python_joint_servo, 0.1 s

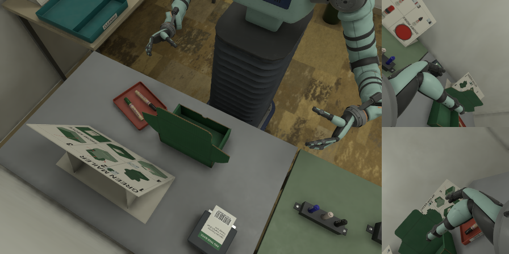R joints -30 33 -8 123 22 17 88, 341 -259 209, 61 78 14, 78 -62 2, 81, tips 13 -10 103, 18 89 104, 3 90 105. L joints -6 31 26 118 107 -63 82, 421 329 305, 39 -92 7, -86 -33 38, 81, tips 13 10 103, 18 -89 104, 3 -89 105. Torso joints 299. Base. Camera 896 230 983, -38 -25 -89, -54 84 -1
right.servo_j([-0.522, 0.568, -0.147, 2.145, 0.377, 0.303, 1.533])
right.gripper.move(0.081)
right.move_thumb(0.013, -0.010, 0.103)
right.move_index(0.018, 0.089, 0.104)
right.move_middle(0.003, 0.090, 0.105)
left.servo_j([-0.112, 0.546, 0.460, 2.066, 1.859, -1.102, 1.437])
left.gripper.move(0.081)
left.move_thumb(0.013, 0.010, 0.103)
left.move_index(0.018, -0.089, 0.104)
left.move_middle(0.003, -0.089, 0.105)
torso.move(0.299)
base.move(0.000, 0.000, 0.000)

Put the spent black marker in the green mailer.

right.servo_j([-0.525, 0.560, -0.149, 2.154, 0.374, 0.295, 1.528])
left.servo_j([-0.116, 0.546, 0.468, 2.058, 1.875, -1.106, 1.426])
base.move(0.011, -0.024, 0.031)
